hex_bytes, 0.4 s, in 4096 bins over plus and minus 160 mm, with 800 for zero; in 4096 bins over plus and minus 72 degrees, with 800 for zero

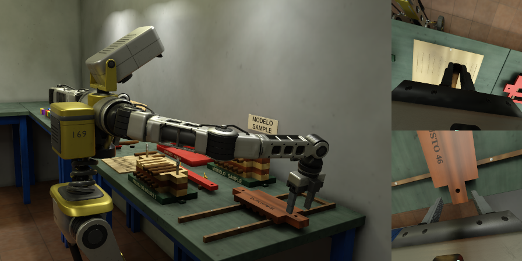R 337 463 1152, -11 98 17, 85 0 53, 68. L -367 430 1811, -16 98 -10, -53 0 85, 17. Base. Camera 1400, 1 19 98, 100 -3 0

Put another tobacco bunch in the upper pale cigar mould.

8008008008008008006247DA31F526800800800DC5800800800
